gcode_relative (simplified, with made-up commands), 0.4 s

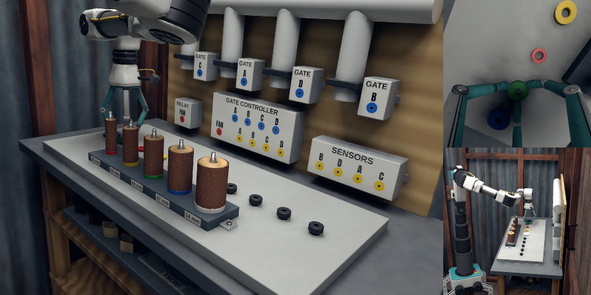R 595 -154 887, 0 0 -100, -89 46 0, 36, tips 0 -22 199, 22 13 199, -22 13 199. Base. Camera -221 -640 1196, 91 24 -32, 28 -96 7

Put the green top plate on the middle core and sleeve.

G91 G1 X-16.1 Y-14.4 Z36.8 A0.0 B0.0 C0.0 S20.7
